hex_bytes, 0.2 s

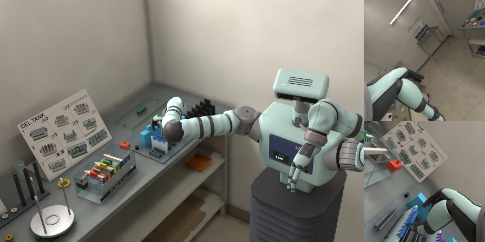R -168 1209 1809, -7 100 5, -80 -9 59, 27, tips 13 12 105, 12 67 105, 6 37 62. L 300 852 997, 0 100 0, 62 0 78, 81, tips 13 10 103, 18 -89 104, 3 -90 105. Base. Camera 2203, -2 54 84, 100 4 0

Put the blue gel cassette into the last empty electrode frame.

8067F5870800800800A80800800800800800800800800800800800800800800800000800800800800800800800800800800800800
